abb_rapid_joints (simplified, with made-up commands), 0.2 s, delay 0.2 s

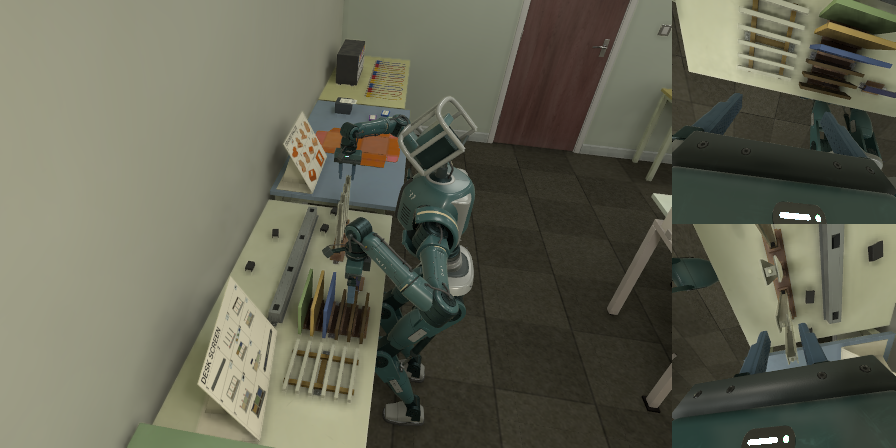R joints 111 64 -95 116 -75 99 -37, 387 -275 327, 0 0 -100, 100 1 0, 41. L joints 108 98 -79 125 106 -115 30, 269 420 352, 0 0 -100, 0 -100 0, 110. Torso joints 376. Base. Camera 200 1485 1342, 10 -81 -58, -99 -16 5
T_ROB_R: MoveAbsJ [110.9,64.1,-94.5,116.2,-75.1,98.9,-37.4], v10, fine, tool0;
T_ROB_R: g_MoveTo 40.7;
T_ROB_L: MoveAbsJ [108.3,97.9,-78.8,124.8,105.7,-115.3,30.2], v10, fine, tool0;
T_ROB_L: g_MoveTo 110.0;
Set_torso [375.7];
Set_base [0.0,0.0,0.0];

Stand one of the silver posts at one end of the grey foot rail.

T_ROB_R: MoveAbsJ [105.4,65.4,-96.7,118.6,-80.7,93.4,-37.2], v150, fine, tool0;
T_ROB_L: MoveAbsJ [108.3,97.9,-78.8,124.8,105.7,-115.3,30.3], v10, fine, tool0;
Set_base [-0.1,-0.1,0.0];
